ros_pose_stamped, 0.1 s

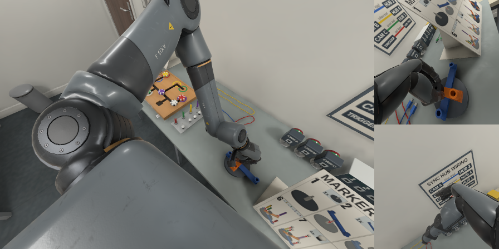R 493 -276 501, 59 67 -45, 70 -70 -12, 96, tips 17 -13 122, 29 106 123, 6 107 125, -18 107 121. L 387 -55 86, 0 0 -100, -50 87 0, 22, tips 18 -24 123, 25 -62 124, 6 -64 124, -13 -40 62. Base. Head 37 57. Camera 104 42 636, 43 33 -84, 61 -79 0
right_pose: {position: {x: 0.4929, y: -0.2757, z: 0.5008}, orientation: {x: -0.799, y: -0.296, z: -0.462, w: 0.246}}
right_gripper: {position: 0.0960}
right_thumb: {thumb_x: 0.0168, thumb_y: -0.0127, thumb_z: 0.1219}
right_index: {index_x: 0.0291, index_y: 0.1060, index_z: 0.1235}
right_middle: {middle_x: 0.0056, middle_y: 0.1070, middle_z: 0.1246}
right_ring: {ring_x: -0.0180, ring_y: 0.1068, ring_z: 0.1211}
left_pose: {position: {x: 0.3866, y: -0.0552, z: 0.0862}, orientation: {x: -0.260, y: 0.966, z: -0.001, w: 0.001}}
left_gripper: {position: 0.0218}
left_thumb: {thumb_x: 0.0181, thumb_y: -0.0245, thumb_z: 0.1235}
left_index: {index_x: 0.0249, index_y: -0.0618, index_z: 0.1241}
left_middle: {middle_x: 0.0056, middle_y: -0.0638, middle_z: 0.1239}
left_ring: {ring_x: -0.0132, ring_y: -0.0404, ring_z: 0.0616}
base: {forward: 0.0000, left: 0.0000, turn_left: 0.000}
head: {pan: 0.654, tilt: 1.002}

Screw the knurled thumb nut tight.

right_pose: {position: {x: 0.4939, y: -0.2758, z: 0.5004}, orientation: {x: -0.799, y: -0.295, z: -0.462, w: 0.246}}
left_pose: {position: {x: 0.3891, y: -0.0537, z: 0.0861}, orientation: {x: -0.035, y: 0.999, z: 0.001, w: 0.000}}
left_gripper: {position: 0.0069}
left_thumb: {thumb_x: 0.0197, thumb_y: -0.0543, thumb_z: 0.1130}
left_index: {index_x: 0.0239, index_y: -0.0469, index_z: 0.1183}
left_middle: {middle_x: 0.0056, middle_y: -0.0494, middle_z: 0.1178}
left_ring: {ring_x: -0.0132, ring_y: -0.0404, ring_z: 0.0600}
base: {forward: 0.0001, left: 0.0000, turn_left: 0.000}
